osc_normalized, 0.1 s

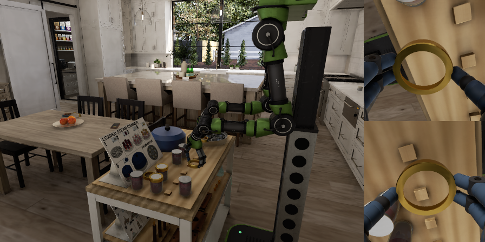R 448 -134 939, -2 0 -100, -99 17 2, 64, tips 0 -39 145, 12 42 146, -12 41 146. L 385 220 937, -2 0 -100, 93 -38 -2, 64, tips 0 40 145, 12 -41 146, -12 -41 146. Base. Camera 16 1293 1516, 36 -88 -29, -92 -38 0

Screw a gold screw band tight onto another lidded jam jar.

[0.090, 0.061, 0.017, -0.002, 0.003, 0.052, 0.22, 0.000, 0.000, 0.000, 0.000, 0.000, 0.000, 0.000, 0.000, 0.000, 0.007, 0.084, 0.020, 0.001, 0.000, 0.105, 0.21, 0.000, 0.000, 0.000, 0.000, 0.000, 0.000, 0.000, 0.000, 0.000, 0.000, 0.000, 0.000]
